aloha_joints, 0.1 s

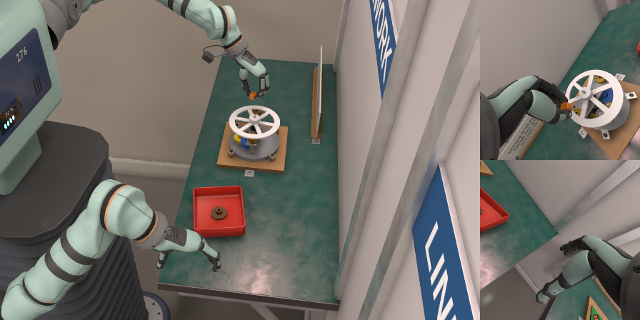R joints 17 14 -22 125 49 -118 58, 408 -114 163, 0 0 -100, 96 26 0, 81, tips 13 -10 103, 18 89 104, 3 90 105. L joints 0 80 -13 110 76 -50 32, 413 433 153, 0 1 -100, -99 15 0, 12, tips 13 -26 105, 20 -50 105, 6 -50 106. Torso joints 335. Base. Camera 614 -592 928, -16 70 -70, 97 23 1
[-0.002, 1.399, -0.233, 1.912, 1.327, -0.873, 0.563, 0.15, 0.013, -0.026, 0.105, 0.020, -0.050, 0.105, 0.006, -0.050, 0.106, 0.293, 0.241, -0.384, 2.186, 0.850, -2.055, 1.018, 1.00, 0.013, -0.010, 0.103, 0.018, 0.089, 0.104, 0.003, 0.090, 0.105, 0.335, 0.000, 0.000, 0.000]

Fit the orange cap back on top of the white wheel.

[0.079, 1.336, -0.290, 1.948, 1.252, -0.954, 0.674, 0.00, 0.013, -0.038, 0.101, 0.019, -0.045, 0.103, 0.005, -0.044, 0.103, 0.293, 0.240, -0.384, 2.188, 0.850, -2.056, 1.018, 1.00, 0.013, -0.010, 0.103, 0.018, 0.089, 0.104, 0.003, 0.090, 0.105, 0.335, 0.000, 0.000, 0.000]
